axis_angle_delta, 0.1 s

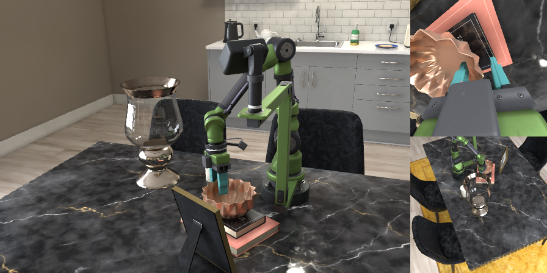R 174 207 884, -9 9 -99, 70 -70 -13, 48. Camera -237 1309 1502, 36 -87 -35, -93 -37 -3

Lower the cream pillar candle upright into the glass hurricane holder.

position: 0.1 -0.3 1.6; rotation: 0.73 -0.68 -0.02 0.1; gripper: 8.4
